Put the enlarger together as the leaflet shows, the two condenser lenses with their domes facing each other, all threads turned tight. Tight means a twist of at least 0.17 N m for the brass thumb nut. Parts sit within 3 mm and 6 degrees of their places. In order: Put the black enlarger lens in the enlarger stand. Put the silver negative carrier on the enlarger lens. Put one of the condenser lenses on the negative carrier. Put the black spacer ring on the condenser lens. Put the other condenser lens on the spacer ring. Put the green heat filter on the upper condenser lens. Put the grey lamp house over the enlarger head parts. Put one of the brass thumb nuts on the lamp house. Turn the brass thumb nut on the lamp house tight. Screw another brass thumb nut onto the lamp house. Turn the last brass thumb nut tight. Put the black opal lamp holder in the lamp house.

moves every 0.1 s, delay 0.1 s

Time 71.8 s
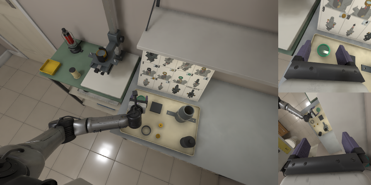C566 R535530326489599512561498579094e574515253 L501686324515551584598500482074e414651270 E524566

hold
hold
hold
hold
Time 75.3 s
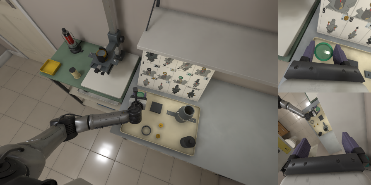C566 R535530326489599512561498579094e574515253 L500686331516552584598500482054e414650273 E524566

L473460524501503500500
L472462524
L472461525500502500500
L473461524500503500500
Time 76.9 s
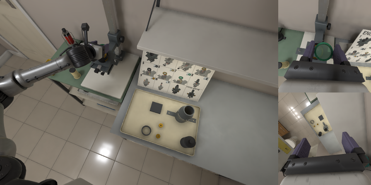C566 R535530327489599512561498579094e574515253 L451630375529552581594500466054e370603291 E524566

L496514503
L499509500
hold
hold
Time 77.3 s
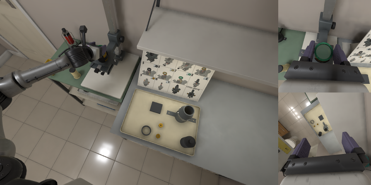C566 R535530326489599512561498579094e574515253 L447636377530551581594500466054e370604290 E524566

hold
hold
L501503500
L500506500499500500500
L500509500
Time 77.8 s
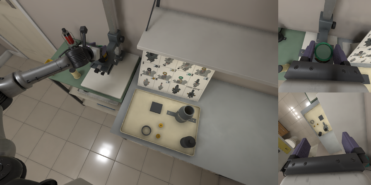C566 R535530327489599512561498579094e574515253 L447637378530551581594500465054e370604290 E524566

L500509500
L500508500
L500506500
L500504500
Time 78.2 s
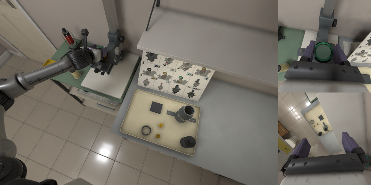C566 R535530327489599512561498579094e574515253 L447641377530552580594500465054e370605290 E524566

hold
hold
L500500500500500500514
hold
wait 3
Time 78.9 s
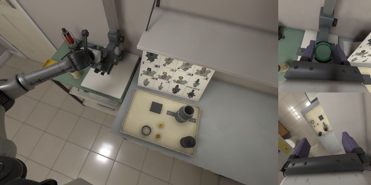C566 R535530327489599512561498579094e574515253 L447641377530552580594500465054e370606290 E524566

hold
L500499500
L499495496
L497490491
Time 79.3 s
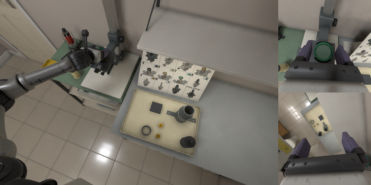C566 R535530327489599512561498579094e574515253 L447641377530552580594500465068e370606290 E524566

L494483484
L497477478500500500508
L510481471500501500500e492494494
L526489466500502500500
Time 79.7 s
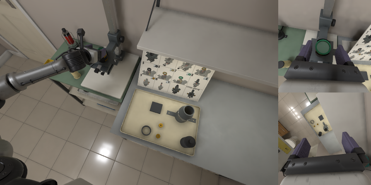C566 R535530327489599512561498579094e574515253 L446634371530552580594500466068e366600288 E524566

L539500466500502499500
L545507470500502500500
L549511472500503500500
L549511472500503500500
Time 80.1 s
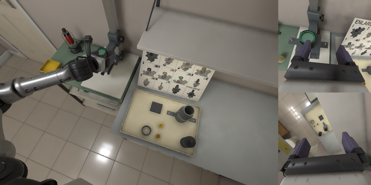C566 R535530327489599512561498579094e574515253 L460633357532552580593499463076e370607288 E524566

L549511472500503500500
L548511472500503500500
L549512471500503500500
L548512471500502500500
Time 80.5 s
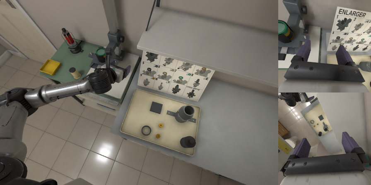C566 R535530327489599512561498579094e574515253 L481638345535551578591500459076e385622291 E524566

L548511472500502500500e544531497
L548511472500503500500
L548512471500503500500
L548511472500503500500
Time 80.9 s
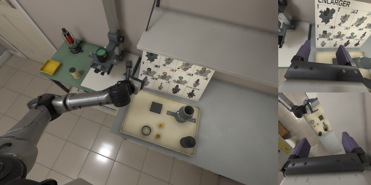C566 R535530326489599512561498579094e574515253 L501643333538552577590500456076e403635290 E524566

L548511472500503500500
L547511472500503500500
L547511471500503500500
L548511471
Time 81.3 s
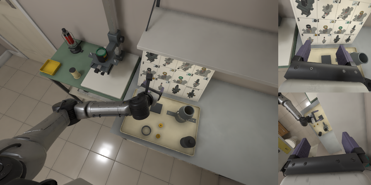C566 R535530327489599512561498579094e574515253 L521647321541551575588500452076e423642288 E524566

L548511471499502500500
L548511471499503500500e544509483
L548511472500504500500
L547511472
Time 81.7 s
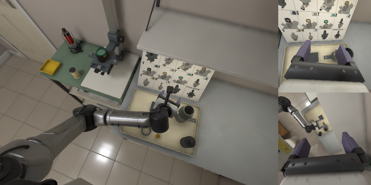C566 R535530327489599512561498579094e574515253 L541652309543552574586500449076e442647282 E524566

L543510474500502499500
L537509477500503500500
L526506484
L516503490
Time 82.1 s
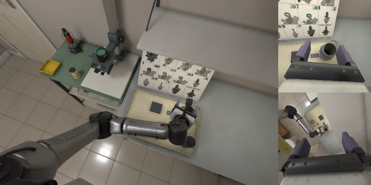C566 R535530326489599512561498579094e574515253 L560657298546551572584500446076e459647275 E524566

L508502495
hold
hold
hold
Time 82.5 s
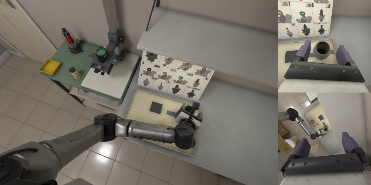C566 R535530327489599512561498579094e574515253 L564658295547552572584500445076e463647273 E524566

hold
L502503504500500500496
L504506507
L506511510
L506516510
